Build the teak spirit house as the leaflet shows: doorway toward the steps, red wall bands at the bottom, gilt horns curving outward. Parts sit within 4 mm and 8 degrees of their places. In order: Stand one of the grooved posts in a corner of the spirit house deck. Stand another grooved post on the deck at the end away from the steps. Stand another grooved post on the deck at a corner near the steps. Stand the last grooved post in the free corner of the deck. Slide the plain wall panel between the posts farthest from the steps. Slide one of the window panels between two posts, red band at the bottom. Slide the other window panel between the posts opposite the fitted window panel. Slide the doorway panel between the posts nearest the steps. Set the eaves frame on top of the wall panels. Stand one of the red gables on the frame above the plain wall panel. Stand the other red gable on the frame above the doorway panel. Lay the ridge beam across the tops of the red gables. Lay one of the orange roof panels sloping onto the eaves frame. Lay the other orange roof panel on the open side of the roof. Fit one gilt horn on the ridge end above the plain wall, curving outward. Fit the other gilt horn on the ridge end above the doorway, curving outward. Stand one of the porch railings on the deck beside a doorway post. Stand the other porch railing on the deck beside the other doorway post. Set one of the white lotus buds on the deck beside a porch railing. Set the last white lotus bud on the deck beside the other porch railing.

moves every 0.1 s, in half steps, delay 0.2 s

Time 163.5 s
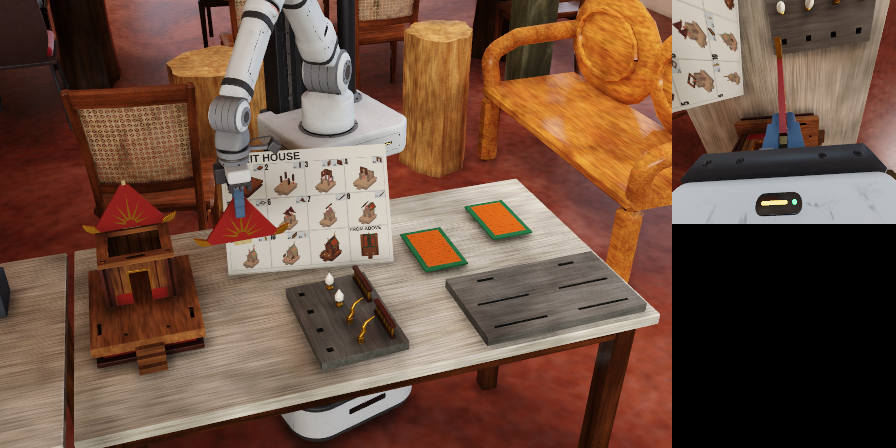C531 R437709608500600500528500404008e467597678

R389484480
R390484482
R390484482
R390484482
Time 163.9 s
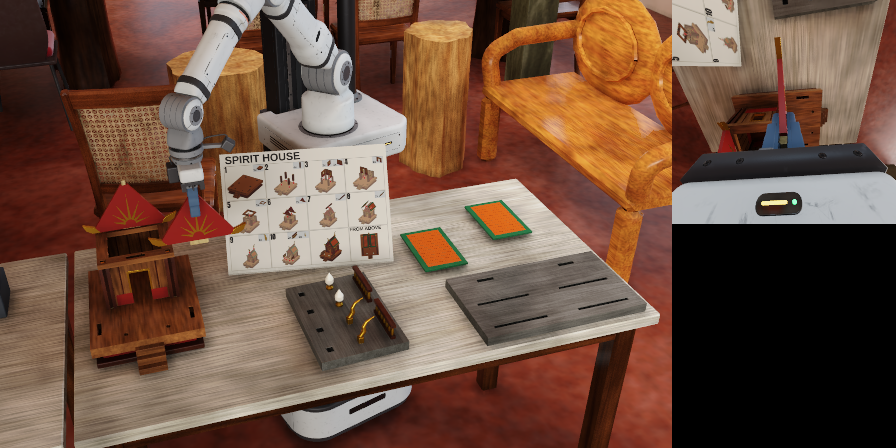C531 R413706604500600500528500404008e456604675

R393488483
R401496485
R425512488
R452526492
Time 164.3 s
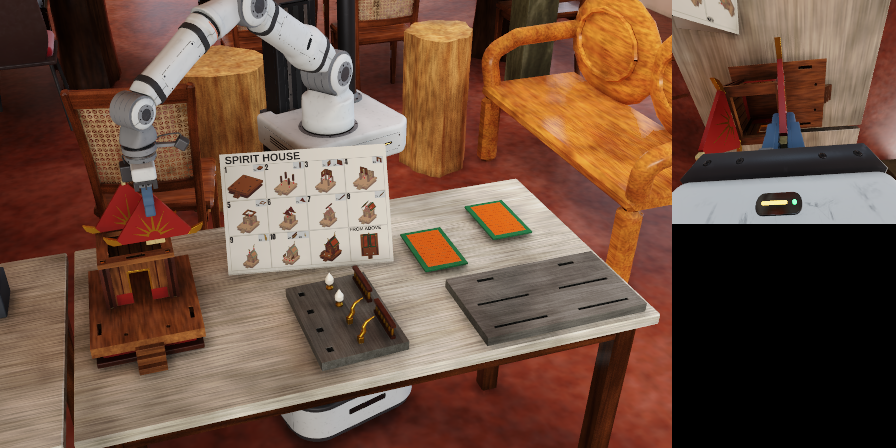C531 R391703601500600500528500404008e444615671

R478520496
hold
hold
hold
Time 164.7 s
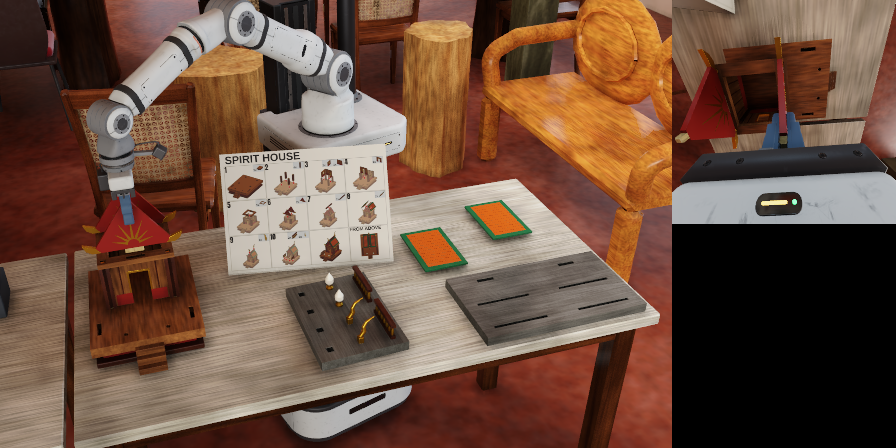C531 R384707600500600500528500404008e440620670

R502500499
hold
hold
hold
R497508499
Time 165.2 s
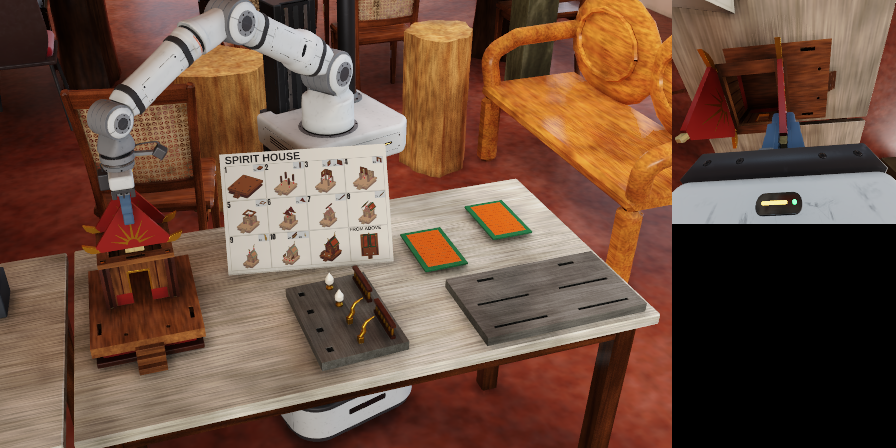C531 R385707600500600500528500404008e440620670

R496516497502500499500
R497520499
R499518498
R500518500
R500518500
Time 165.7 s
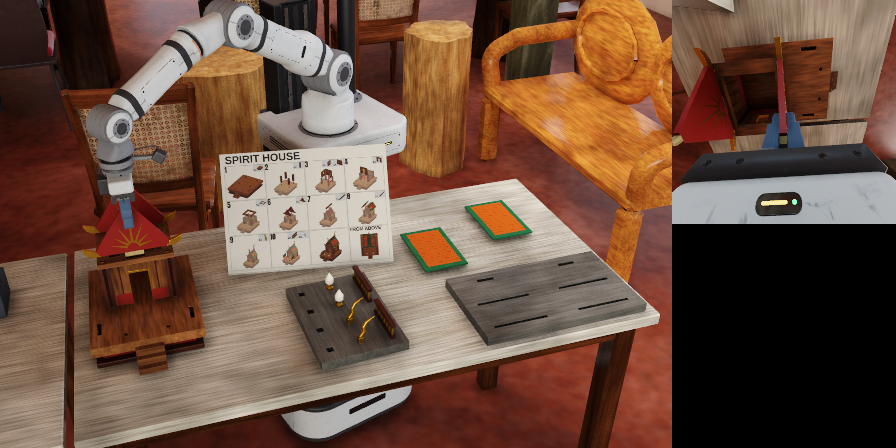C531 R384710599500600501528501404008e439623668

R500512500
hold
hold
hold
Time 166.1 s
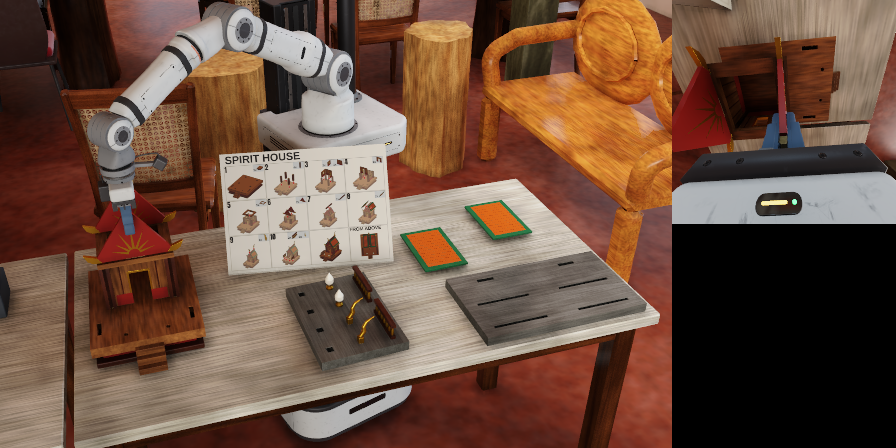C531 R384713599500600501528501404008e439624668

R500500500500500500514
hold
hold
hold
hold
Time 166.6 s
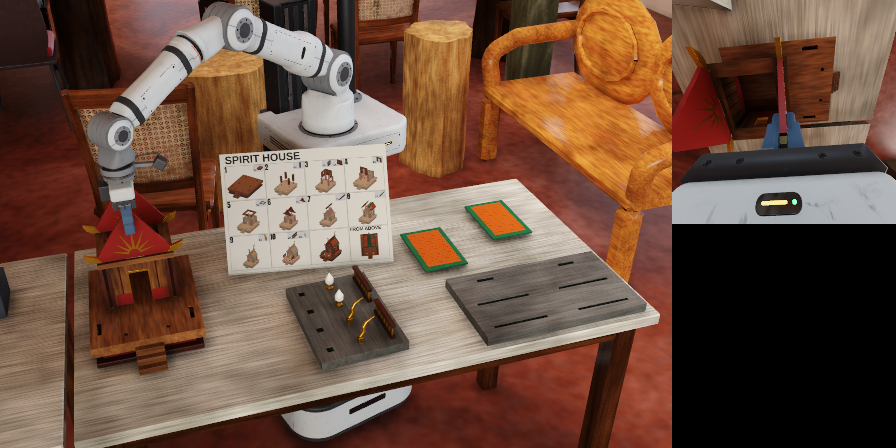C531 R384713599500600501528501404016e439624668

hold
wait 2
R500480500
R500458500
R500440500
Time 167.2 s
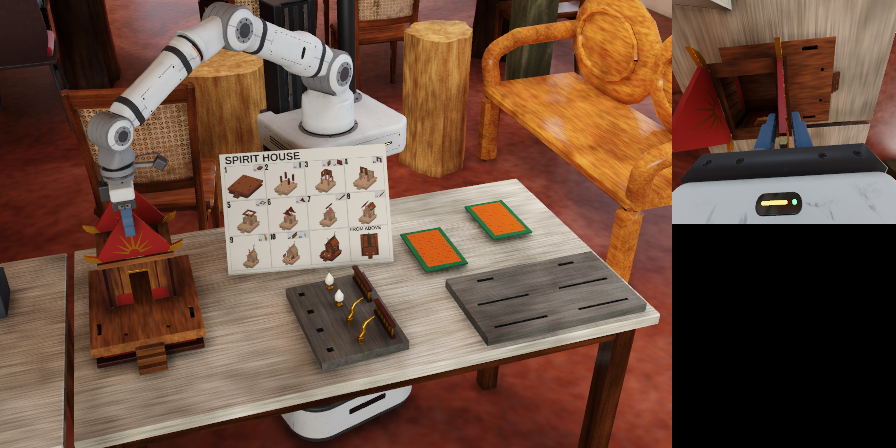C531 R384712599500600501528501404022e439623668

R501438502
R500432500
R500430500500500500520
R501442502
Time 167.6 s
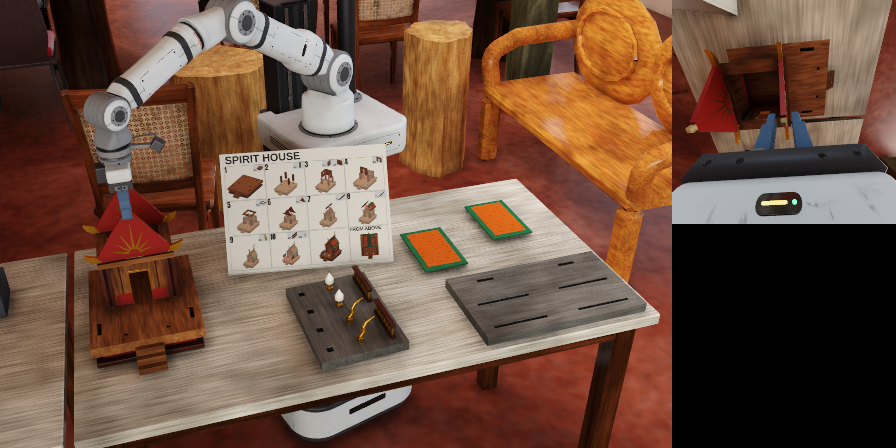C531 R384697599500600501528500404022e441619670

R500460500
R500480500
hold
hold
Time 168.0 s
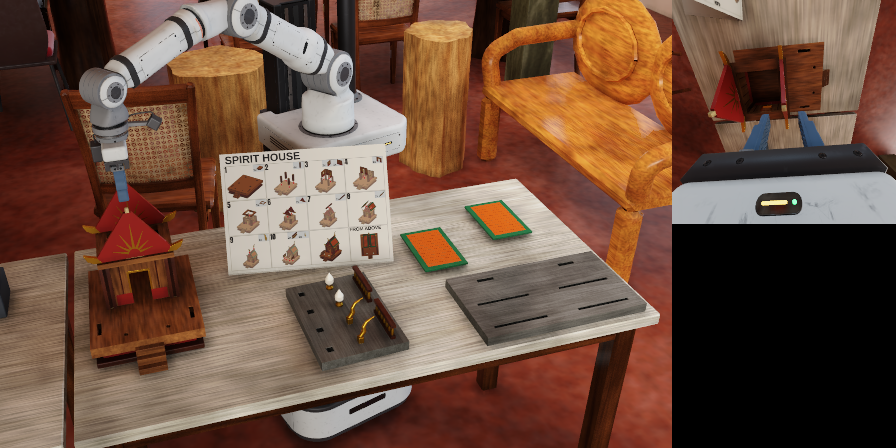C531 R384690599500600501528500404042e441617671

R500500500
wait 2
B498500497
B492500490
B483500478
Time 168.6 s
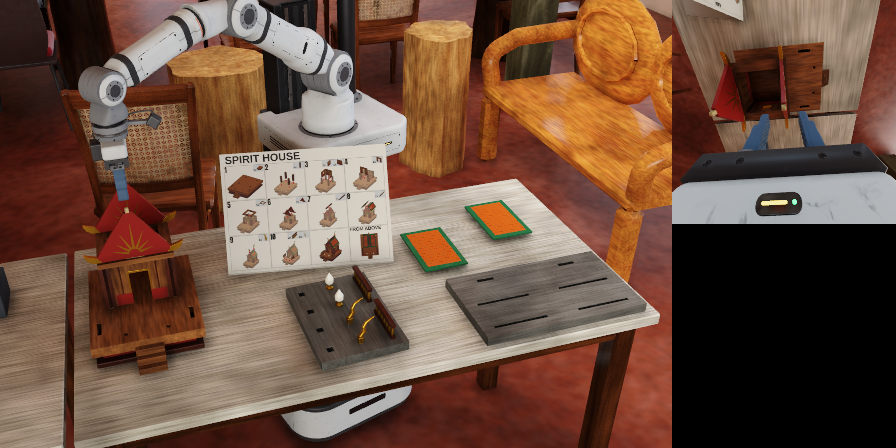C531 R384690600500600501528501404042e441617672

R496498505 B474501463
R495498507 B465501450
R497500504 B458501437
R496500502 B453502424
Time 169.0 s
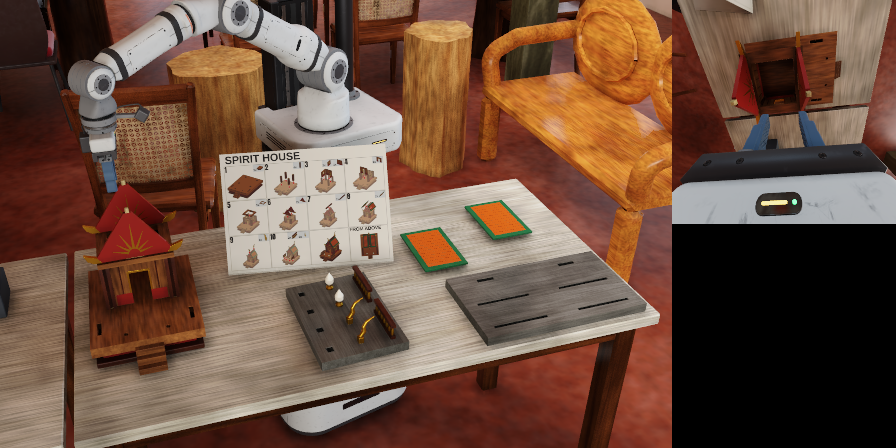C531 R371690615500600501523501403042e432617683

R496498505 B449502414
B447503405
B447504400
R499500503 B448505397
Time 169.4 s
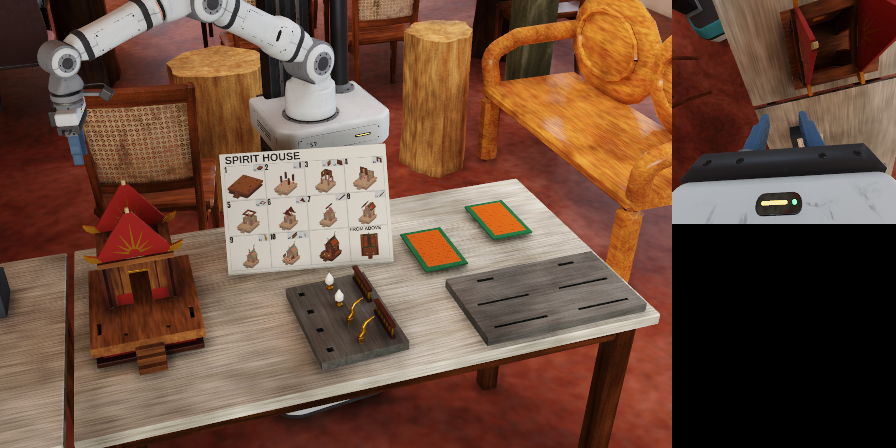C531 R344690651500600501509501400042e414617710

B452505400
B456507409
B461508419
R504496500 B470507434
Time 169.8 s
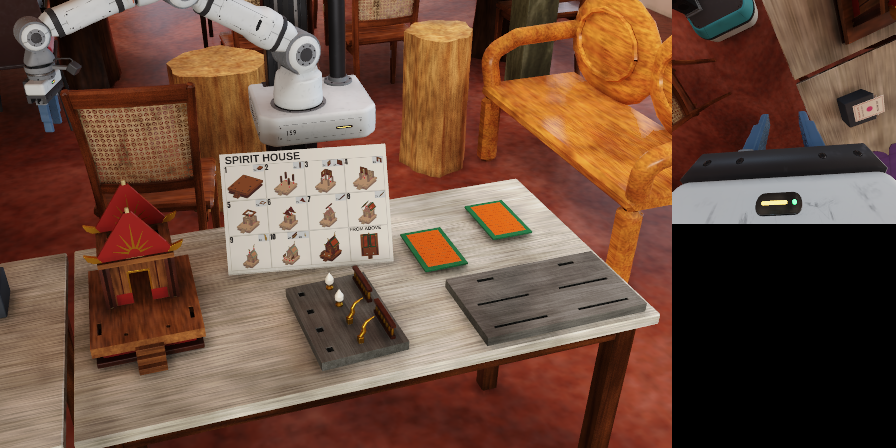C531 R313690704501600500487501401042e396617743

B478508454
R501504490 B485510477
R506498494
hold
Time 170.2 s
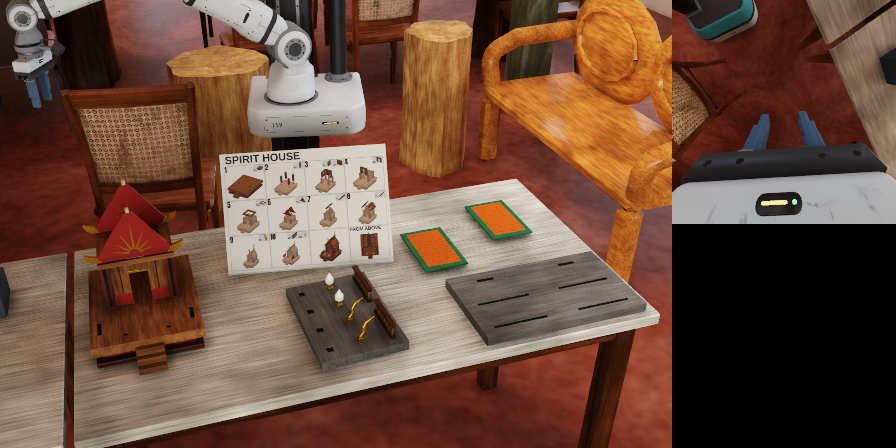C531 R301690729501600500476500403042e387617762

hold
hold
hold
hold
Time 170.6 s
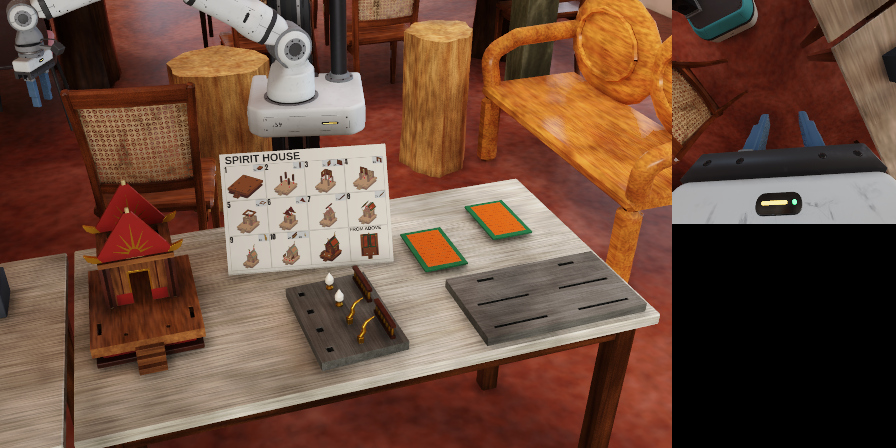C531 R302690729501600500476501403042e387617762

hold
hold
R522508499500498500500 B500500500
R548518497500496500500
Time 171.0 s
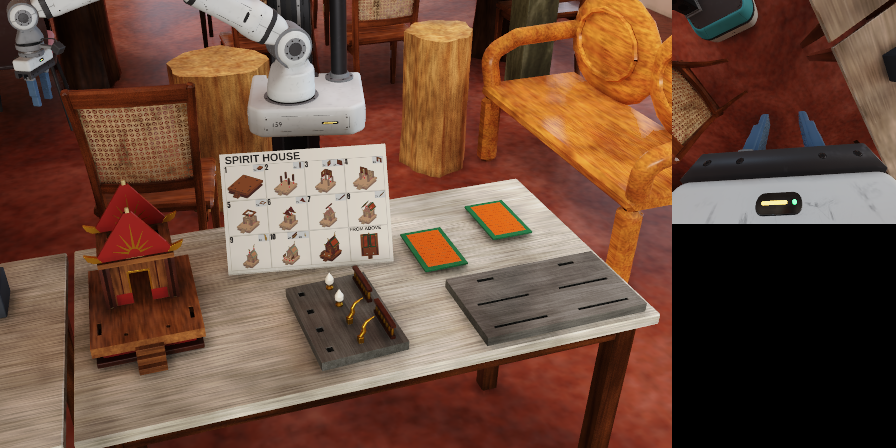C531 R302690729500600500476501403042e387617762

R578528492500494500500
R596534496500492500500
R604538498500492500500
R606540495500492500500
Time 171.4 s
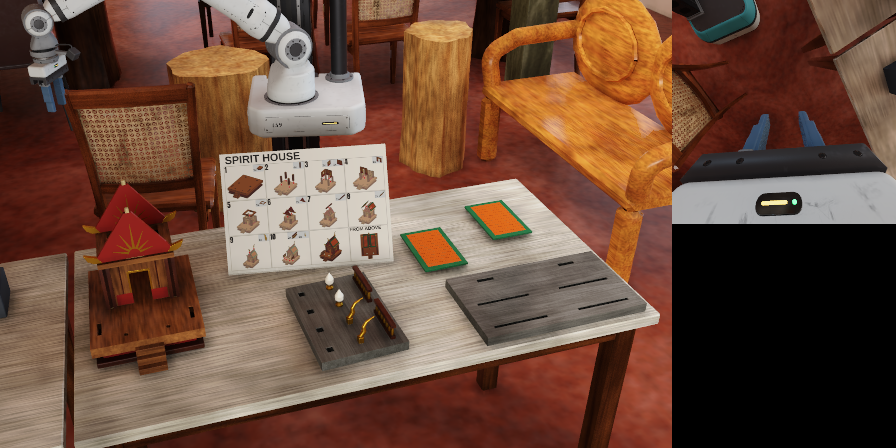C531 R318696727500600500481500402042e396606762

R608542494500492500500
R606542495500492500500
R606540495499492498500
R605540493499492498500
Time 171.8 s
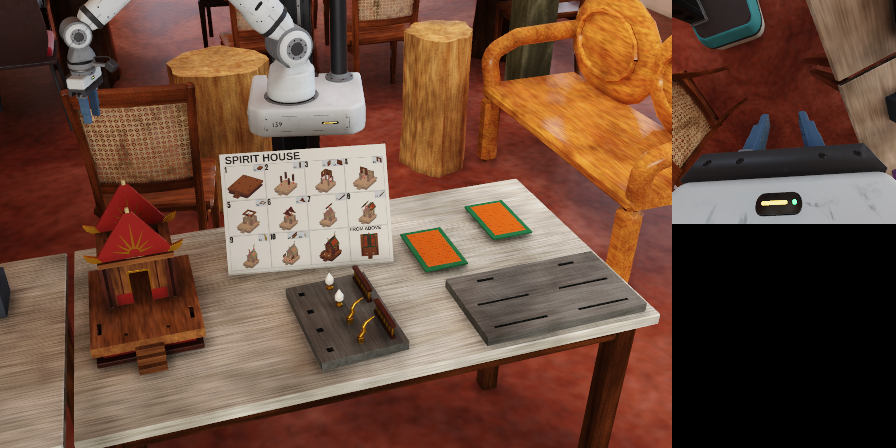C531 R338704726500600500486500401042e408596763

R606540495500492500500
R605540496502490499500
R606540495502490499500
R605542493499492498500
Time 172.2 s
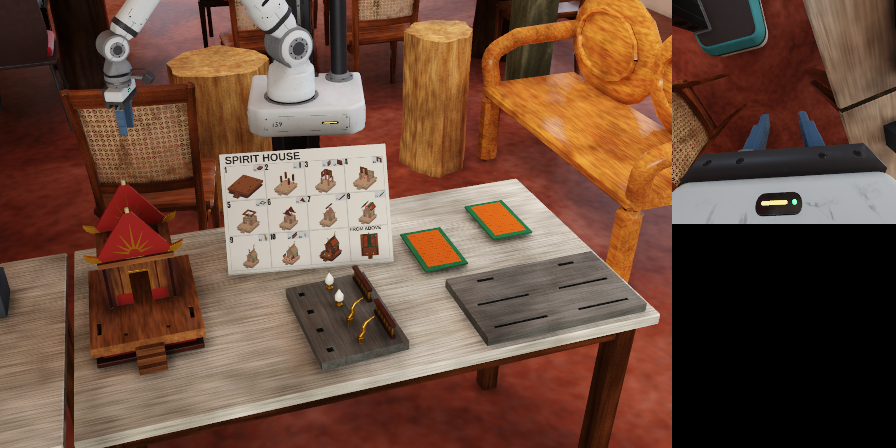C531 R360713725500600500492500400042e418591763

R606542495499492498500
R605540496500492500500
R604540494500492500500
R605540493499492498500
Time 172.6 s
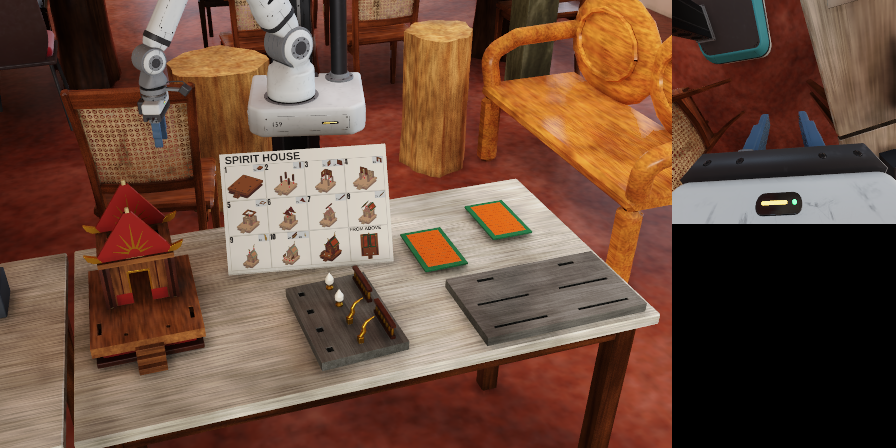C531 R382722724500600501498501400042e425588760

R606542495499492498500
R605540496500490500500
R606540495500490500500
R605540493499492498500
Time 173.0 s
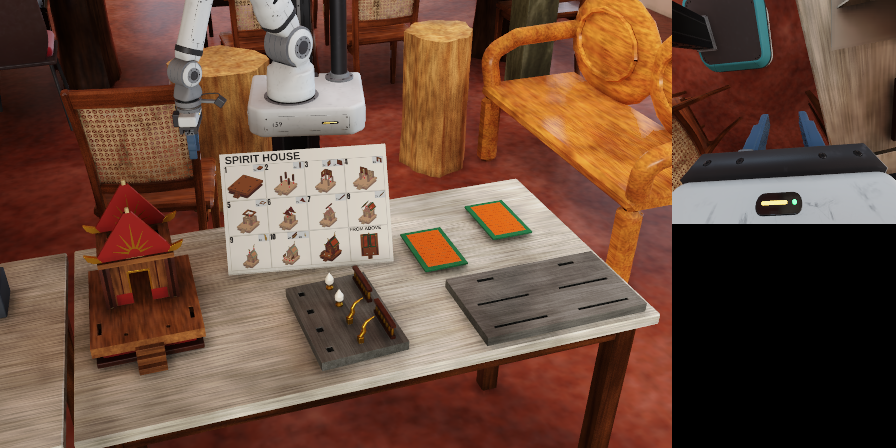C531 R407731722499600501506501400042e431588754

R604542494499492498500
R605542496499492498500
R606542495499492498500
R605540493500492500500
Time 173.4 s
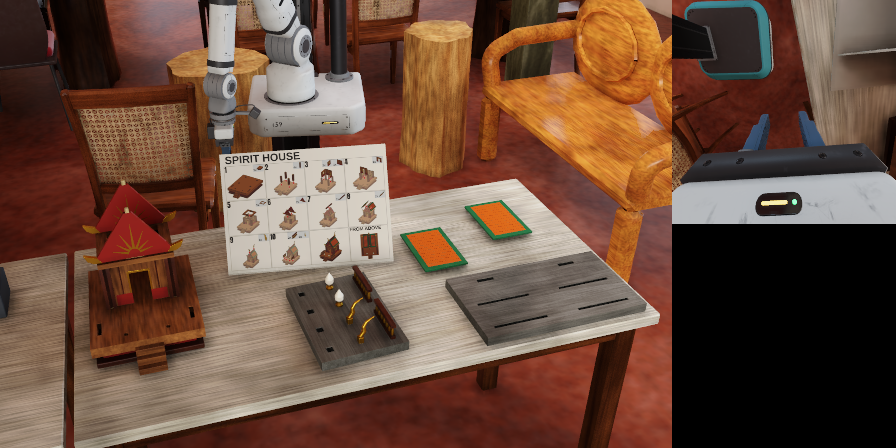C531 R426739721500600500511500401042e439591744

R605540493500492500500
R605542493499490498500
R606542495499492498500
R605542493500492500500
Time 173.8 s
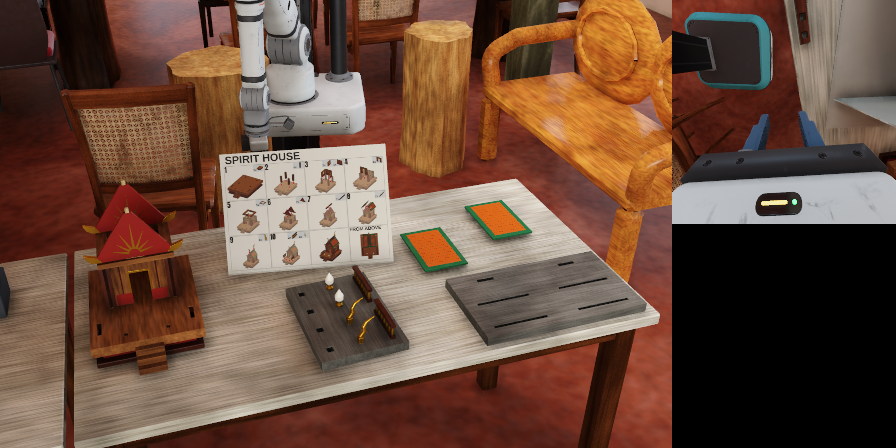C531 R448748720500600500517500402042e451596732

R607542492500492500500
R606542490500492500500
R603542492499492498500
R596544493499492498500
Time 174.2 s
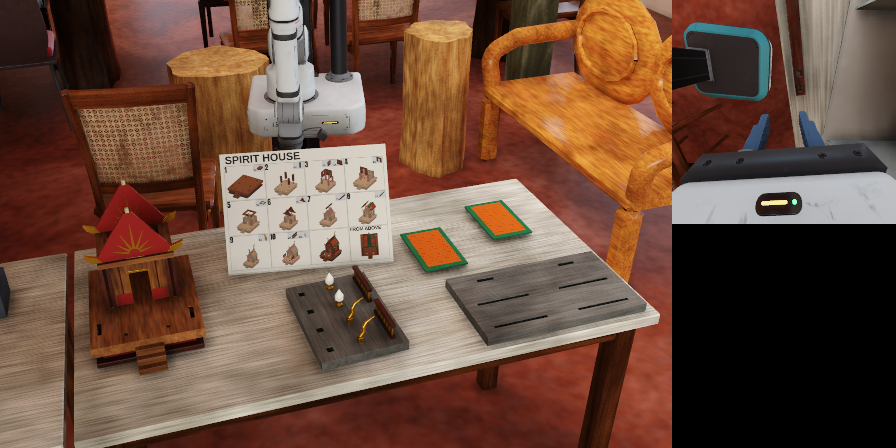C531 R471757719499600500523500403042e471605722

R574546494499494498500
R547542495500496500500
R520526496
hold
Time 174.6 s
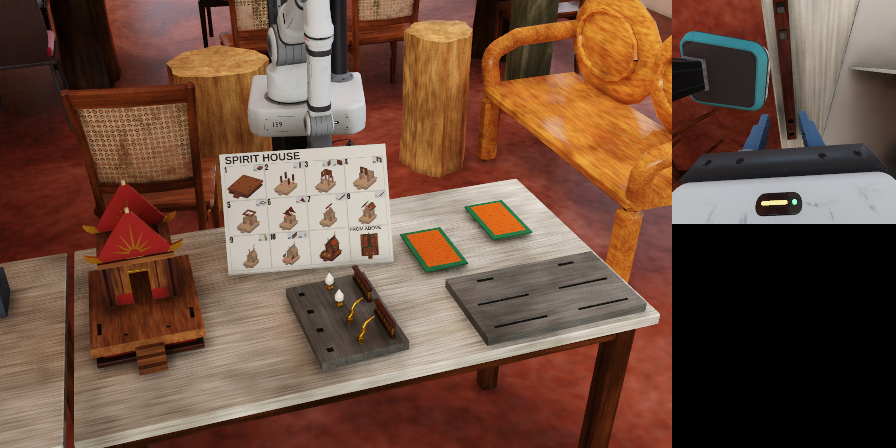C531 R486766718499600500527500404042e487614718

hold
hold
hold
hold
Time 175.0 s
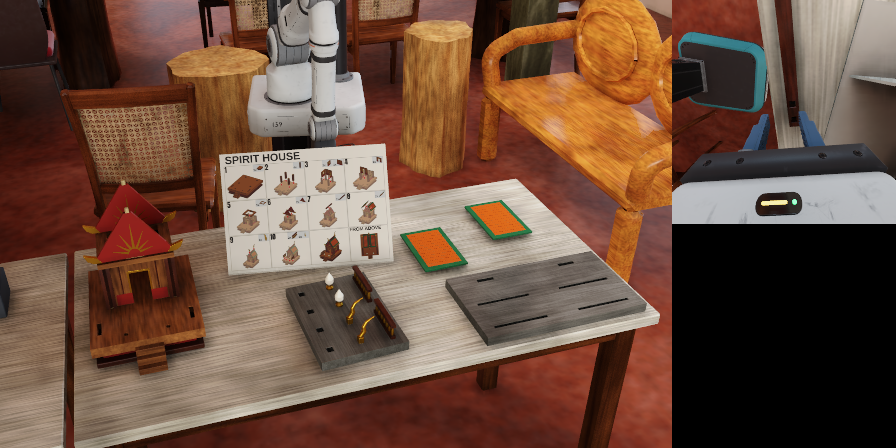C531 R487767718500600500527500404042e488615717

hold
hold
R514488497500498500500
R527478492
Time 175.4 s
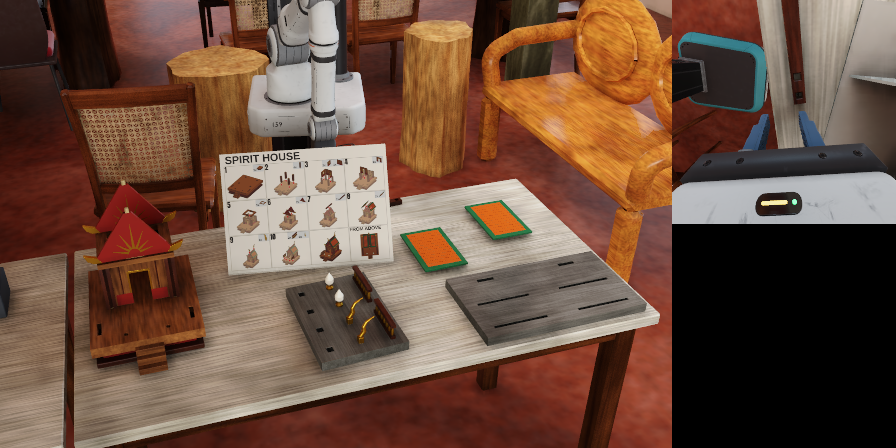C531 R487767717500600500527500404042e488615717

R534480491500496500500
R531492490
R525510491500498500500
R519522494500498500500
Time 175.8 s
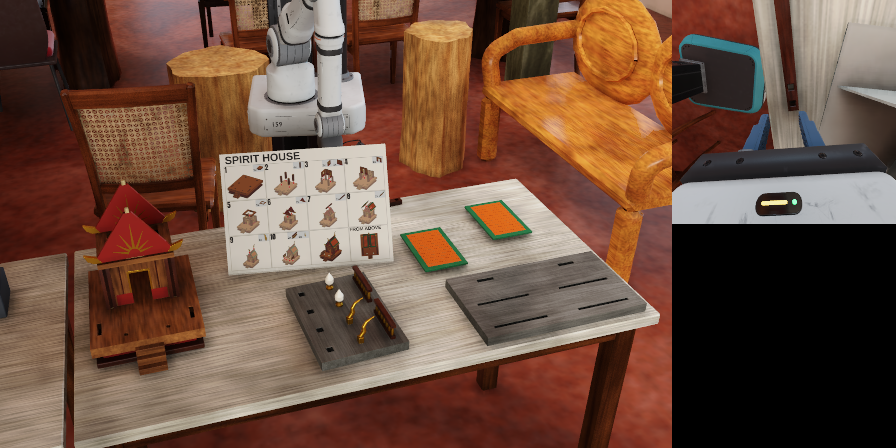C531 R493764716500600500530500404042e492612721

R512518496
hold
hold
hold
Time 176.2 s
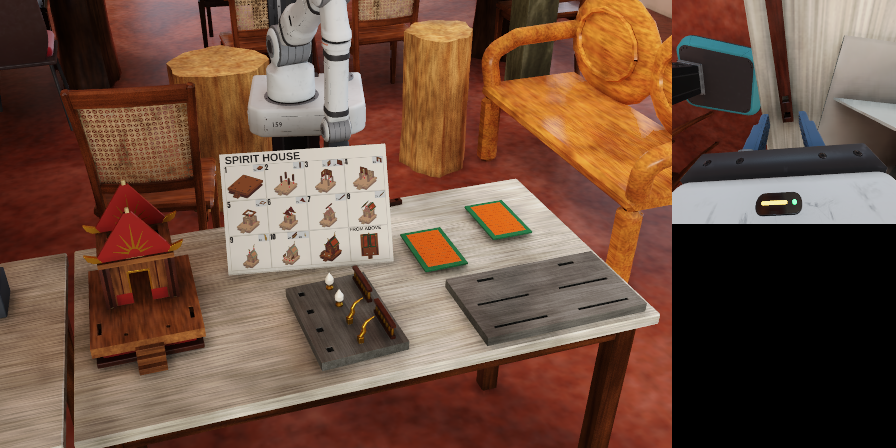C531 R496767715500600500530500405042e495615719

hold
R517492507
R538482511499498498500
R553480514500496500500
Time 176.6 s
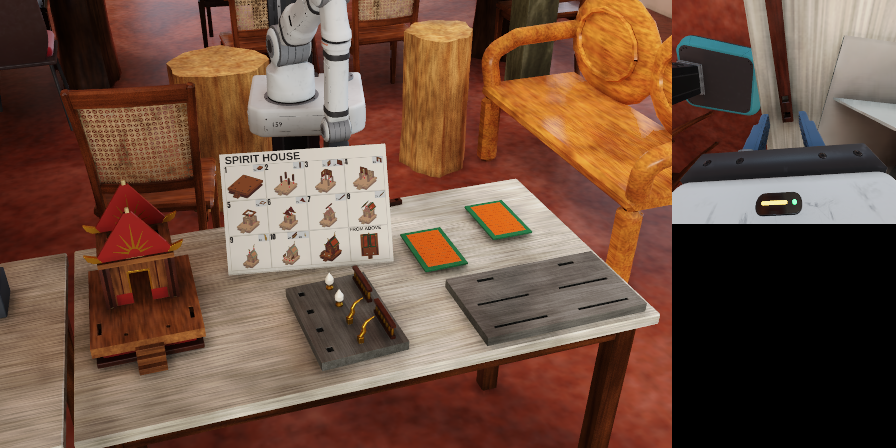C531 R498766715500600500530500405042e496614720

R553486514500496500500
R542504511500496500500
R531520506
R517520502
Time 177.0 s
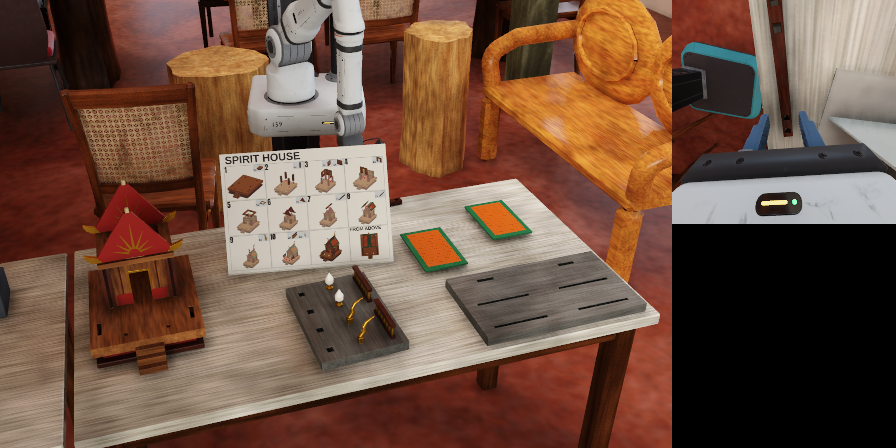C531 R507764718500600500533500406042e503612726

hold
hold
hold
hold
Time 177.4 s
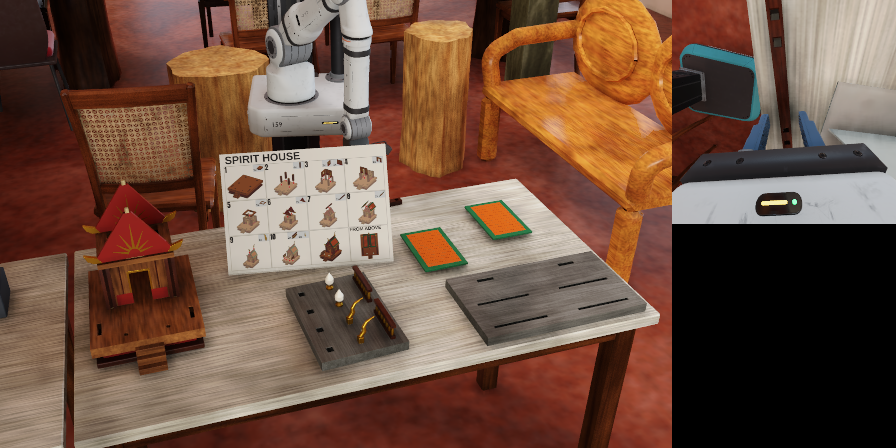C531 R509767718500600500533500406042e506615725

R500512500
R500524500
R500532500
R502528499
